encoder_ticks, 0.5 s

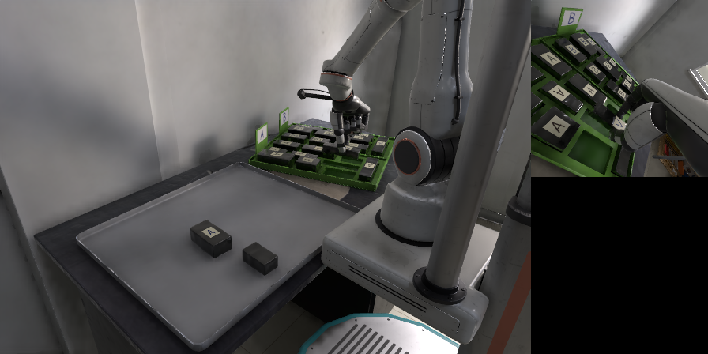R joints 22 1 135 -69 43 79, 428 -264 89, -13 -4 -99, 34 -94 -1, 13, tips 22 43 176, 21 91 177, 9 64 89, -15 61 79, -31 59 72. Torso joints 427. Camera -192 732 573, 62 -63 -46, -71 -70 0
2301,2064,3578,1266,2539,2950,13,22,43,176,21,91,177,9,64,89,-15,61,79,-31,59,72,427

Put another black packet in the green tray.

2298,2121,3592,1174,2513,3080,0,25,77,163,28,56,163,9,64,89,-15,61,79,-30,59,72,427
